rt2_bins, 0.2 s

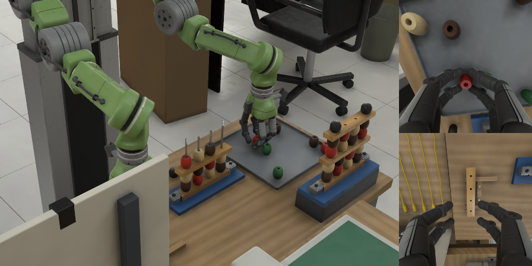R 553 -272 130, 0 0 -100, -1 100 0, 45, tips 18 -30 147, 18 31 146, -18 31 146, -18 -31 146. L 433 240 25, 0 0 -100, 99 -17 0, 6, tips 19 11 147, 18 -11 147, -18 -14 146, -18 14 146. Base. Camera 1361 -853 1019, -60 57 -57, 67 74 3

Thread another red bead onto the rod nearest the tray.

0 128 128 128 128 128 128 163 128 128 128 128 128 128 128 128 128 128 128 128 128 128 128 128 128 128 248 128 128 128 128 128 128 128 130 128 128 126 128 128 128 128
